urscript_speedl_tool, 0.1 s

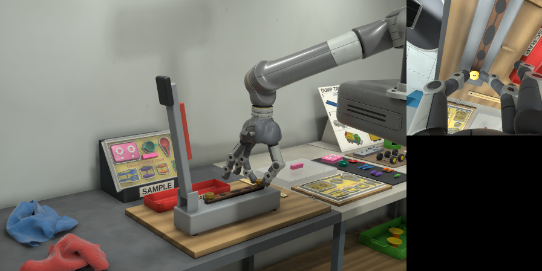R 163 428 1319, 0 100 0, -81 0 59, 19, tips 0 -22 175, 30 95 176, 0 20 178, -30 95 176. Camera 543, 0 23 97, 100 -1 0

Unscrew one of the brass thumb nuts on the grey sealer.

speedl(in_tool([0.000, 0.000, 0.000, -0.01, 0.00, 0.11]), a=5)
rq_move(248)
set_thumb([0.000, -0.030, 0.012])
set_index([0.000, 0.000, 0.000])
set_middle([0.000, 0.048, 0.020])
set_ring([0.000, 0.000, 0.000])
